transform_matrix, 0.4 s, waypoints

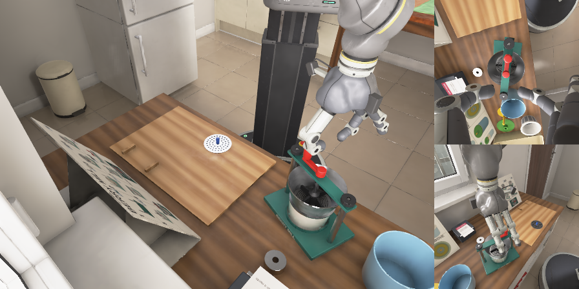R 665 105 1015, 0 0 -100, -67 74 0, 42, tips 0 -34 158, 30 123 158, 0 31 160, -30 121 160. Base. Camera 1193 -23 1461, -72 -16 -68, -22 98 -1
matrix: -0.740 -0.672 0.003 0.665 -0.672 0.740 0.001 0.105 -0.003 -0.001 -1.000 1.015; gripper: 0.042; thumb: 0.000 -0.034 0.158; index: 0.030 0.123 0.158; middle: 0.000 0.031 0.160; ring: -0.030 0.121 0.160
base: 0.000 0.000 0.000

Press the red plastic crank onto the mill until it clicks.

matrix: -0.741 -0.672 -0.002 0.666 -0.672 0.741 0.000 0.104 0.001 0.001 -1.000 1.035; gripper: 0.043; thumb: 0.000 -0.035 0.158; index: 0.030 0.124 0.157; middle: 0.000 0.032 0.160; ring: -0.030 0.124 0.157
